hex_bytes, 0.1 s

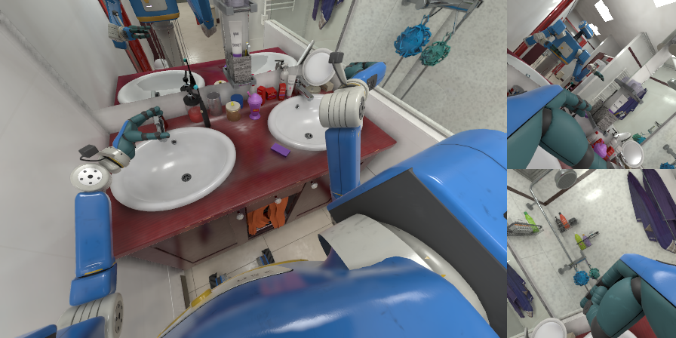R 271 222 495, -3 22 97, 98 -20 8, 0, tips 22 45 80, 17 48 125, 6 44 74. L -277 339 405, 89 -2 46, 46 6 -88, 96, tips 15 12 123, 21 -106 124, 4 -106 125. Camera 630, 0 82 57, 100 0 0

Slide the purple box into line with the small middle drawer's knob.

76879C86F8547AC7E5FFF800800800800800800800800800800800800800800800000800800800800800800800800800
